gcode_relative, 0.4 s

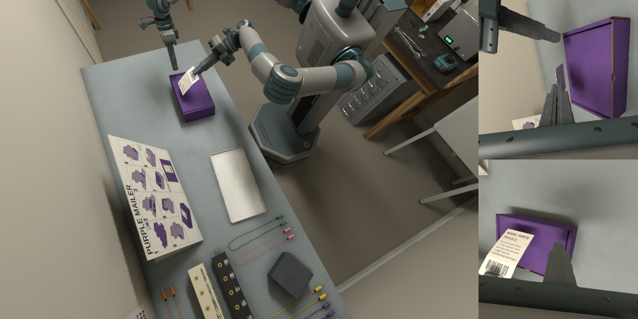R 754 -133 130, -1 34 -94, 3 -94 -34, 0. L 680 -29 186, 82 3 -57, -57 -2 -82, 0. Base. Camera 839 679 960, -23 -32 -92, -93 35 11

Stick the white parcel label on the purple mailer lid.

T1 G91 G1 X0.3 Y0.4 Z0.9
T2 G91 G1 X3.5 Y-0.8 Z-20.8
